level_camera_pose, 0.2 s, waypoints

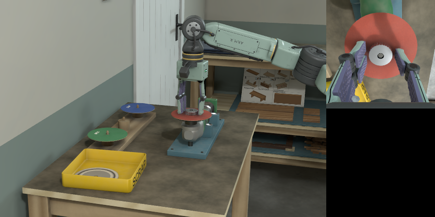R 91 461 1534, 0 100 0, 92 0 -39, 48. Base. Camera 604, 0 29 96, 100 -1 0
R523615634500600500592500461048 B500500500

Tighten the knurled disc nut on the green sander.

R523615634500600500592500462048
